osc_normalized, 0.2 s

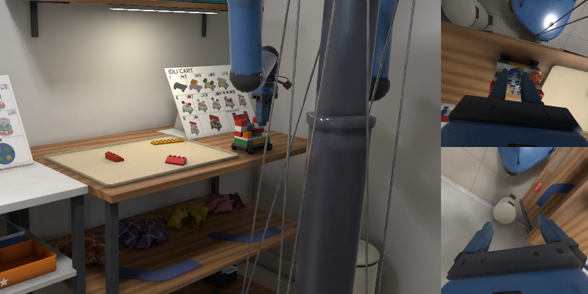R 326 -304 135, 0 0 -100, 34 94 0, 94. L 417 -32 123, 0 1 -100, -46 89 1, 30. Base. Camera -1282 786 487, 90 -35 -25, -35 -94 4

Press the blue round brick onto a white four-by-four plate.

[0.000, 0.000, 0.000, 0.000, 0.000, 0.000, -1.00, 0.079, -0.108, -0.071, -0.012, 0.006, -0.044, 1.00, 0.000, 0.000, 0.000]
